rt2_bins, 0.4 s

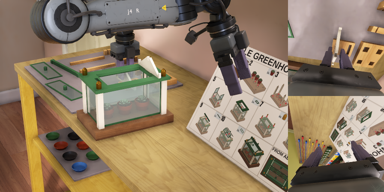R 405 -304 261, 32 -22 -92, 56 83 0, 94. L 223 284 61, 0 0 -100, 94 34 0, 26. Base. Camera -17 -1251 688, 18 89 -42, 98 -20 0

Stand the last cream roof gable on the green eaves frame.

0 128 128 128 128 128 128 0 128 128 128 128 128 128 246 128 128 128
